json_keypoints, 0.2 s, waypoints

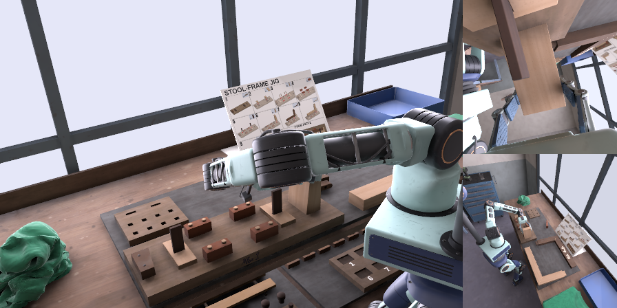R 356 -78 161, -42 -87 -24, 90 -43 0, 89. Base. Camera -125 884 731, 55 -72 -43, -81 -58 -7
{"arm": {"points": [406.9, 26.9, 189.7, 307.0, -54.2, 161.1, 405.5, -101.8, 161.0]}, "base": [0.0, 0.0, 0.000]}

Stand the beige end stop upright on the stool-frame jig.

{"arm": {"points": [406.7, 27.1, 185.4, 299.7, -50.7, 156.5, 412.8, -105.3, 157.6]}, "base": [0.0, 0.2, 0.000]}
